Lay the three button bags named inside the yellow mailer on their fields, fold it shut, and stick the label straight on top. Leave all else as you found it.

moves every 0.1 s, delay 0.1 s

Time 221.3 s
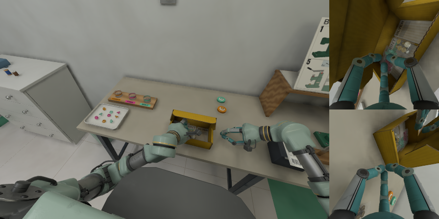C545 R573633342434564539488440579002t500494647i510506647m491505647e618608250 L524625349541553574563542435014t500515647i513492647m487492647e443632292 E516545

Ri495497499m505497499
Ri495497499
Rt500505497i495497497m506496496
R499499499i495497497m507496496 L498499500
L498499501
Ri495497497 Le498497504
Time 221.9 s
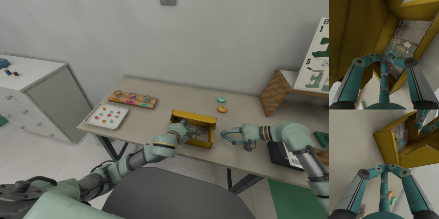C545 R573633342434564539489440579000t500494647i507504647m493504647e618608250 L524625349541553574563542435014t500515647i513492647m487492647e442632292 E516545

Rt500505498
hold
hold
R497500502499500500500m506496496 L501503504498500501500
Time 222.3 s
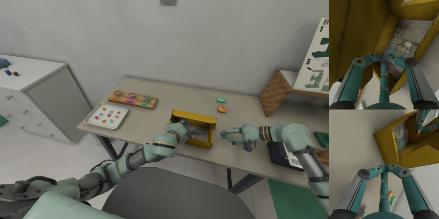C545 R573633342434564539489440579000t500494647i507504647m493505647e618608250 L524626349541553574563542435014t500515647i513492647m487492647e442632292 E516545

R495501504499500501500 L503507510495500503500
R493502506499500501500m505497497 L505510514494500503500
R493502506499501501500t500504497 L505511516494500503500
R492501506499501501500 L505512515494500503500e505493514
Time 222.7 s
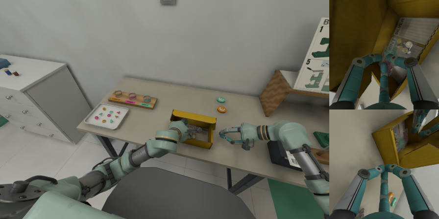C545 R572634344433564538489441580000t500494647i507504647m493505647e616609252 L525629353539559571561540432014t500515647i513492647m487492647e445631295 E516545

R492501505i495498497 L504512515495500503500
R492502505499500500500i496498497 L504512515495500503500
R492502505499500500500 L503513515495500503500
R491501504 L503514513494500503500
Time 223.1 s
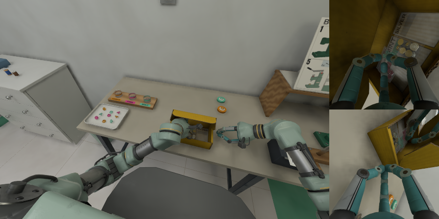C545 R569635346433564538490442581000t500494647i507505647m493505647e615609254 L527634358537564567560538430014t500515647i513492647m487492647e446629298 E516545

R491501503499501500500 L503515511494500503500
R492500502m505497497 L502512508494500503500
R493499502 L501509506
L499508503497500502500t500503501
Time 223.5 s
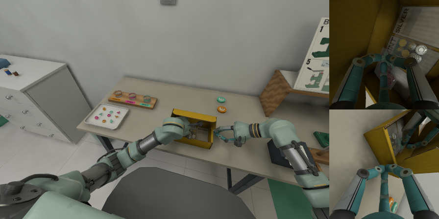C545 R567636347433564538491443581000t500494647i507505646m493505647e614610256 L528638362535570562559536427012t500512645i513492647m488492646e449627301 E516545

Rt500503498
R499500500m505498497 L498506501t500506503
Lt500507503m496501501
Rm504498497
